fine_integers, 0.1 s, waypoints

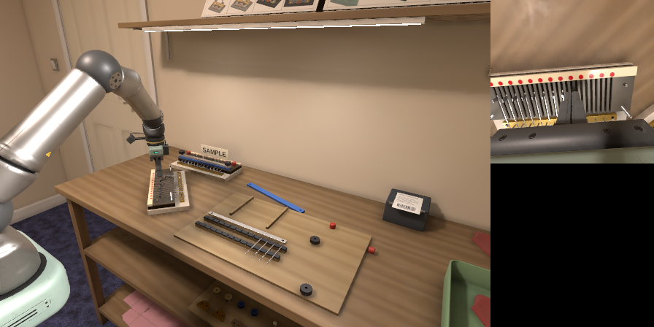R 601 153 871, 0 0 -100, 66 75 0, 1. Base. Camera -67 -711 1343, 76 52 -38, 57 -82 0
60123,15340,87143,11043,29393,-49,57,0,0,0

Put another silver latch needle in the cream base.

60148,15345,85333,11206,29396,25,0,-3,-56,1
